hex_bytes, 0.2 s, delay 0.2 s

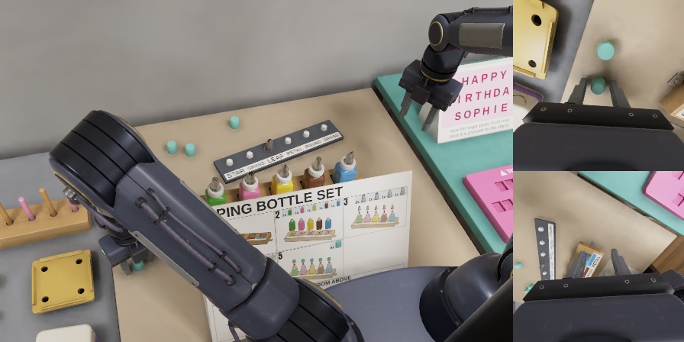R 389 719 741, 0 100 0, 73 0 -68, 47. L -206 936 487, 1 100 0, 80 -1 60, 43. Base. Camera 951, 4 78 63, 100 -5 0

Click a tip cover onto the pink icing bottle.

80080080080080080092E80A800804800800800F7D800800800
